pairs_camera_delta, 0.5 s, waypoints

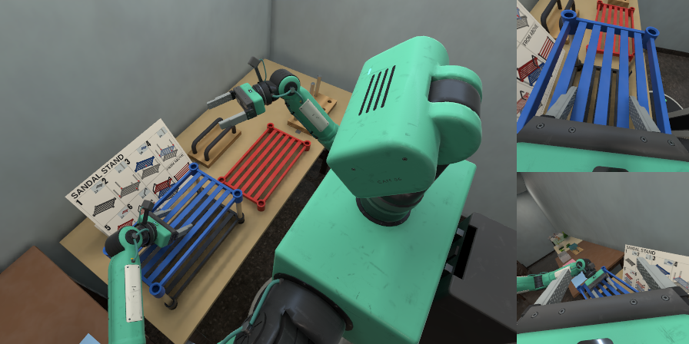R -112 -160 815, -89 43 -12, -38 -59 71, 110. L -260 156 962, 44 -14 89, 82 47 -33, 84. Base. Camera 1074, 0 -58 -82

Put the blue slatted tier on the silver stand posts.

R: position x=+0 y=+0 z=+0 | L: position x=+1 y=+8 z=+12 rotation rx=+0.1 ry=+0.0 rz=-0.1 grip=-10 | base forward=+0 left=+0 turn_left=+0.0
